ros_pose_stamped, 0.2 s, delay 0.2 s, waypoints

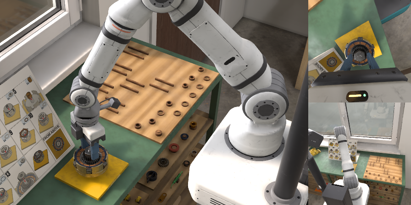R 471 212 100, 0 0 -100, -92 39 0, 45. Base. Camera -191 1011 1192, 37 -65 -66, -86 -51 2
pose: {position: {x: 0.4711, y: 0.2120, z: 0.0997}, orientation: {x: 0.552, y: -0.834, z: 0.001, w: 0.000}}
gripper: {position: 0.0446}
base: {forward: 0.0000, left: 0.0000, turn_left: 0.000}

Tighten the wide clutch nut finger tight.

pose: {position: {x: 0.4713, y: 0.2120, z: 0.1054}, orientation: {x: 0.551, y: -0.834, z: 0.001, w: 0.000}}
gripper: {position: 0.0503}
